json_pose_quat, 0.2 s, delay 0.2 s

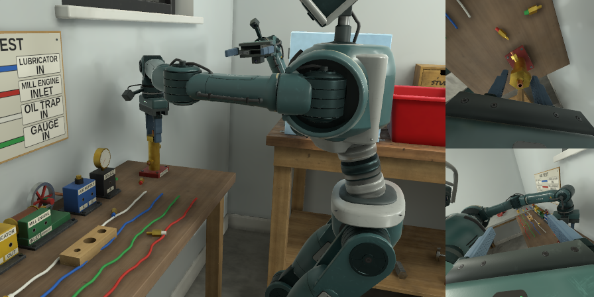R 323 -201 366, 17 98 -7, 98 -17 -10, 110. L 550 -22 118, -1 -1 -100, 74 -67 0, 48. Base. Camera -19 1129 438, 28 -92 -27, -95 -30 2
{"right": {"position": [0.323, -0.201, 0.366], "rotation": [0.465, -0.581, -0.444, -0.499], "gripper": 0.110}, "left": {"position": [0.550, -0.022, 0.118], "rotation": [0.002, 0.914, 0.407, -0.004], "gripper": 0.048}, "base": [0.000, 0.000, 0.000]}

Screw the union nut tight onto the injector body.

{"left": {"position": [0.550, -0.022, 0.117], "rotation": [0.003, 0.901, 0.434, -0.003], "gripper": 0.030}}
